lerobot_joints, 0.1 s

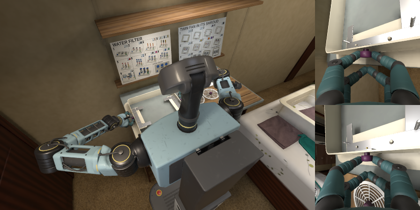R joints 83 43 -103 54 -54 100 -161, 470 -284 45, -51 40 -76, 82 -3 -57, 17, tips 18 -17 131, 19 16 131, -19 5 127, -19 -5 127. L joints 93 64 -120 119 -118 21 -124, 489 138 42, 46 -54 -70, -82 3 -57, 17, tips 19 14 129, 19 -20 132, -19 -5 127, -19 5 127. Torso joints 649. Base. Camera -188 204 828, 64 -27 -72, -44 -90 -6
{"right_j1.pos": 82.9, "right_j2.pos": 42.5, "right_j3.pos": -103.0, "right_j4.pos": 54.2, "right_j5.pos": -53.9, "right_j6.pos": 99.8, "right_j7.pos": -161.5, "right_grip.pos": 15, "right_thumb_x.pos": 18.1, "right_thumb_y.pos": -17.2, "right_thumb_z.pos": 131.0, "right_index_x.pos": 18.6, "right_index_y.pos": 16.1, "right_index_z.pos": 130.6, "right_middle_x.pos": -18.6, "right_middle_y.pos": 5.2, "right_middle_z.pos": 127.1, "right_ring_x.pos": -18.6, "right_ring_y.pos": -4.5, "right_ring_z.pos": 126.7, "left_j1.pos": 92.7, "left_j2.pos": 64.5, "left_j3.pos": -120.0, "left_j4.pos": 118.8, "left_j5.pos": -117.9, "left_j6.pos": 20.7, "left_j7.pos": -123.7, "left_grip.pos": 15, "left_thumb_x.pos": 19.0, "left_thumb_y.pos": 13.6, "left_thumb_z.pos": 129.4, "left_index_x.pos": 18.6, "left_index_y.pos": -19.8, "left_index_z.pos": 131.8, "left_middle_x.pos": -18.6, "left_middle_y.pos": -4.7, "left_middle_z.pos": 126.6, "left_ring_x.pos": -18.6, "left_ring_y.pos": 5.0, "left_ring_z.pos": 126.5, "t1.pos": 648.9, "forward.pos": 0.0, "left.pos": 0.0, "turn_left.pos": 0.0}

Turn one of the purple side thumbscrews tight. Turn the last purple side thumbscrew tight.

{"right_j1.pos": 82.8, "right_j2.pos": 42.3, "right_j3.pos": -103.1, "right_j4.pos": 53.7, "right_j5.pos": -53.8, "right_j6.pos": 100.3, "right_j7.pos": -161.5, "right_grip.pos": 2, "right_thumb_x.pos": 18.4, "right_thumb_y.pos": 5.5, "right_thumb_z.pos": 119.9, "right_index_x.pos": 18.6, "right_index_y.pos": -14.4, "right_index_z.pos": 113.6, "right_middle_x.pos": -18.6, "right_middle_y.pos": -16.5, "right_middle_z.pos": 112.8, "right_ring_x.pos": -18.6, "right_ring_y.pos": 16.7, "right_ring_z.pos": 112.4, "left_j1.pos": 92.3, "left_j2.pos": 64.9, "left_j3.pos": -119.6, "left_j4.pos": 119.1, "left_j5.pos": -119.3, "left_j6.pos": 20.4, "left_j7.pos": -123.0, "left_grip.pos": 2, "left_thumb_x.pos": 18.5, "left_thumb_y.pos": -5.4, "left_thumb_z.pos": 120.9, "left_index_x.pos": 19.1, "left_index_y.pos": 15.7, "left_index_z.pos": 111.3, "left_middle_x.pos": -18.6, "left_middle_y.pos": 16.4, "left_middle_z.pos": 112.8, "left_ring_x.pos": -18.6, "left_ring_y.pos": -16.1, "left_ring_z.pos": 112.8, "t1.pos": 649.0, "forward.pos": 0.0, "left.pos": 0.1, "turn_left.pos": 0.0}
